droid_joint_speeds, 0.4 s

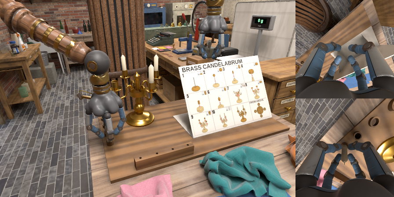R joints 42 77 -121 93 73 -61 -32, 642 -216 70, -1 0 -100, -4 100 0, 34, tips 0 -27 179, 27 0 179, 0 27 179, -27 0 179. L joints 69 101 -115 132 81 -64 -19, 485 335 285, 0 0 -100, -15 99 0, 40, tips 0 30 179, 30 0 179, 0 -30 179, -30 0 179. Torso joints 562. Base. Camera 1278 -249 515, -86 27 -44, 32 95 -4

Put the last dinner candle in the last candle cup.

[0.00, 0.00, 0.00, 0.00, 0.00, 0.00, 0.00, 0.88, 0.000, 0.014, 0.000, -0.013, 0.000, 0.000, 0.000, -0.015, -0.001, 0.014, 0.000, 0.002, 0.00, 0.00, 0.00, 0.00, 0.00, 0.00, 0.00, 0.79, 0.000, 0.000, 0.000, 0.000, 0.000, 0.000, 0.000, 0.000, 0.000, 0.000, 0.000, 0.000, 0.000, 0.000, 0.000, 0.000]
